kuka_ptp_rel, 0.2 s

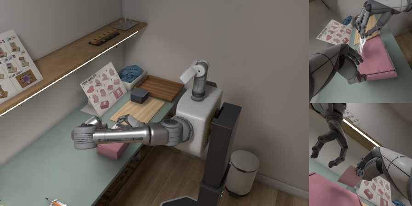R joints 1 6 -43 106 -78 -41 77, 562 -14 1003, 85 6 -53, 53 4 85, 0, tips 18 44 133, 26 54 135, 7 57 134, -11 51 130. L joints 83 57 -106 94 -59 22 141, 593 111 969, 0 0 -100, -37 93 0, 41, tips 14 -22 134, 25 -79 135, 6 -80 135, -11 -80 131. Torso joints 812. Base. Camera -267 1144 2171, 36 -73 -58, -89 -46 2

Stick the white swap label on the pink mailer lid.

R: PTP_REL {A1 -0.01, A2 0.05, A3 0.08, A4 -0.03, A5 -0.03, A6 0.09, A7 0.10}
L: PTP_REL {A1 0.00, A2 0.05, A3 0.00, A4 0.04, A5 0.00, A6 0.01, A7 -0.02}
